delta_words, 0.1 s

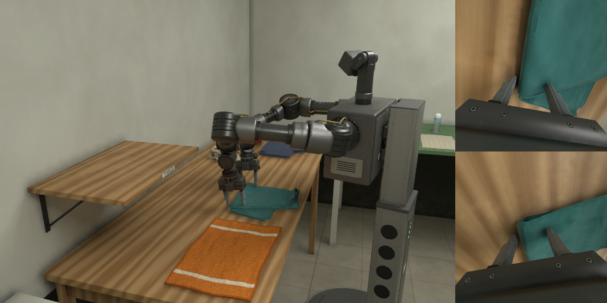R 90 735 1751, 6 97 -24, 95 -13 -30, 59. L 23 735 1555, 16 99 5, 93 -13 -34, 60. Base. Camera 765, -1 31 95, 100 2 0

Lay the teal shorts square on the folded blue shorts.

R down 8 L left 1 down 8 near 1 B500500500
